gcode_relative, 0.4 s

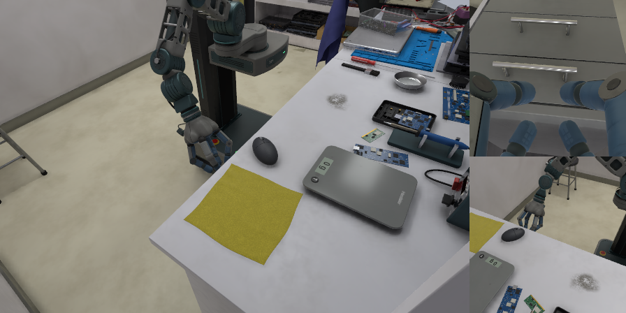R 316 -576 648, 58 -10 -81, 59 74 33, 41, tips 0 -30 157, 30 0 157, 0 30 157, -30 0 157. Camera 741 -1018 1266, -45 56 -70, 81 59 -4

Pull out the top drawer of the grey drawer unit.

G91 G1 X17.9 Y-15.4 Z-21.5 A0.6 B-2.1 C-2.5 S41.1
M100 (thumb) 0.0 -0.3 1.0
